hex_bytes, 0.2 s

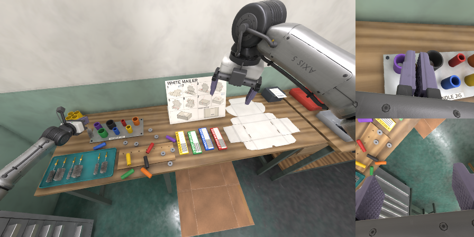R 161 249 313, 0 100 0, 91 0 -42, 94. L -534 573 474, 8 43 90, 100 -6 -6, 4. Camera 740, 0 76 65, 100 0 0

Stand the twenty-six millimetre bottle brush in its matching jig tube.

8018018008008008000009B87AC8E47BBB5F89BFF1
